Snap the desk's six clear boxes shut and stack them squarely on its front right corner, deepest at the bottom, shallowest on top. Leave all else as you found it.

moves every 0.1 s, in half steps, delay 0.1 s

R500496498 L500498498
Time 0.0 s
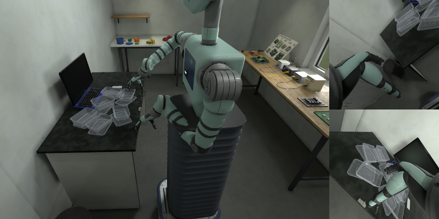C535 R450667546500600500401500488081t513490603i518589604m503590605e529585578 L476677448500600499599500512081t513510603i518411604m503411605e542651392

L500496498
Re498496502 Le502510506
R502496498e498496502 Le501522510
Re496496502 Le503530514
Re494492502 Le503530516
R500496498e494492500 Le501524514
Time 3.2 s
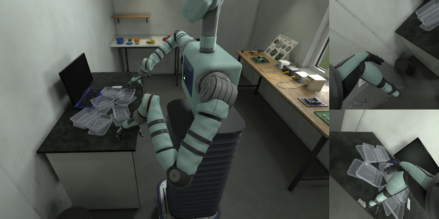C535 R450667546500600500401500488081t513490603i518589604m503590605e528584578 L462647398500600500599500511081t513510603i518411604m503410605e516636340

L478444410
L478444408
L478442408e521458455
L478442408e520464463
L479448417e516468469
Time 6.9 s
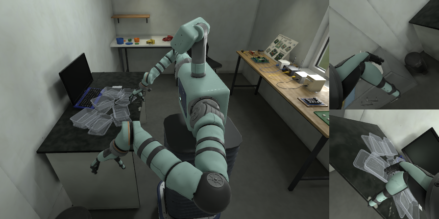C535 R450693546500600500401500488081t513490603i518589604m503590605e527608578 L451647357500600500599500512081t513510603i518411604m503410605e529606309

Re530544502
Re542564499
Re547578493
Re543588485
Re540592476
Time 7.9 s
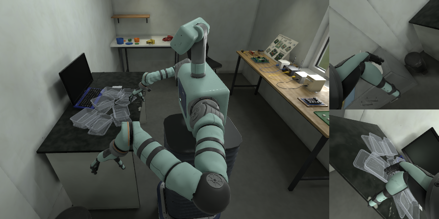C535 R450693546500600500401500488081t513490603i518589604m503590605e542638572 L451647357500600500599500512081t513510603i518411604m503410605e529606309

hold
R492498498500498500500t500505501i500495501m500495500
R478500497500496498500t500510501i500490501m500489500
R458504491500494494500t500511501i500488501m500488500
R441508488502492492500t500513500i500488500m500488500
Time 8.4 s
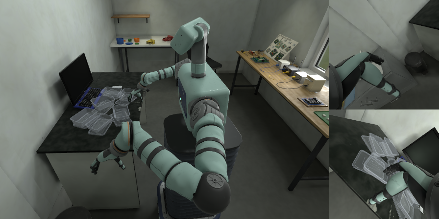C535 R445694545503600500401503485070t513498605i518580606m503581605e535638573 L451647357500600500599500512081t513510603i518411604m503410605e529606309

R425510485502490492500t500512500i500489500m500488500e410518490
R413510483503488490500t500512500i500489500m500488500e401526480
R409510480503488490500t500513500i500489500m500488500
R407512480503488490500t500508500i500492500m500491500
R409514480502488492500t501511499i500494499m500497499
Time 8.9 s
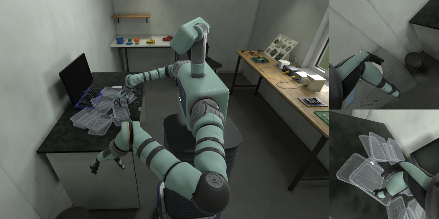C535 R421698541513599503404513475036t513515605i518564606m503564605e507644567 L451647357500600500599500512081t513510603i518411604m503410605e529606309

R415514481502488492500t500499500i500498500m500498500
R429514482502490494500t500503500i500497500m500496500
R445516487502492496500t500510498i500492499m500495500
R466514492502494498500t502528491i499481495m500490497
R486510495502498500500t500502500i500498500m500499500
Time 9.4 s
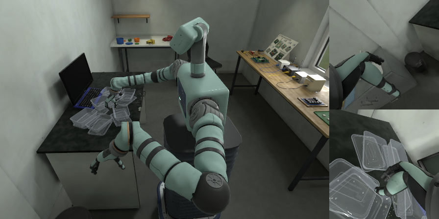C535 R403703537519598506408520466016t513527603i517554604m504557605e487648554 L450647357500600500599500512081t513510603i518411604m503410605e529605309

R496504498t499493502i500505501
Rt499485504
hold
hold
R502498500
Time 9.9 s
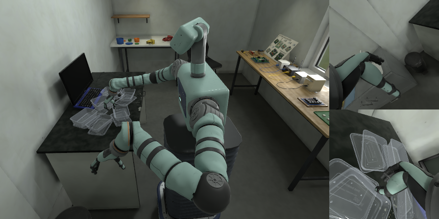C535 R402704536519598507408520466026t513520604i517558605m503558605e486648553 L451647357500600500599500512081t513510603i518411604m503410605e529605309

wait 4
R504496500
R504494502
hold
R502496500
hold
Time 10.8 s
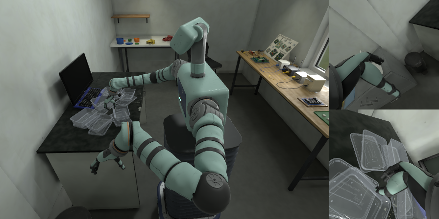C535 R402704537519598507408520467026t513520604i517558605m503558605e487648554 L451647357500600500599500512081t513510603i518411604m503410605e529605309

hold
R504504500
R506514502
R506526504
R508534504
R508532502
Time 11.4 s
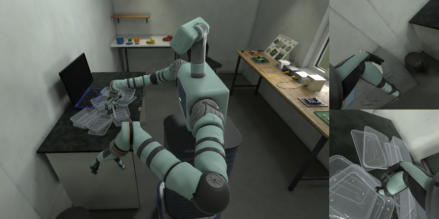C535 R403710537519598507408520466026t513520604i517558605m503558605e487650553 L451647357500600500599500512081t513510603i518411604m503410605e529605309

R508526502
R508518500
R506510500
hold
R502498500
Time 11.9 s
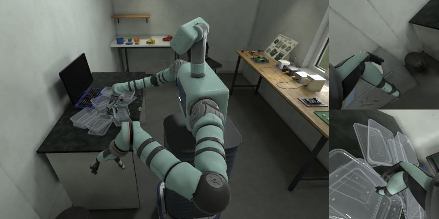C535 R404715538519598507408520467026t513520604i517558605m503558605e488652552 L451647357500600500599500512081t513510603i518411604m503410605e529605309

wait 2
Rt500505500i500496500m500495500
hold
Rt500505500i500496500m500495500
Rt500504500i500496500m500495500
Rt500504500i500496500m500495500
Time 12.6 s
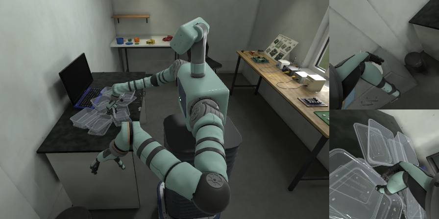C535 R404715538519598507408520467016t513525604i517554605m504553605e488652552 L451647357500600500599500512081t513510603i518411604m503410605e529605309

Ri500496500m500495500
Rt500504500i500495500m500495500
Rt500504500i500495500m500495500
Rt500504500i500495500m500495500
Rt500504500i500495500m500495500
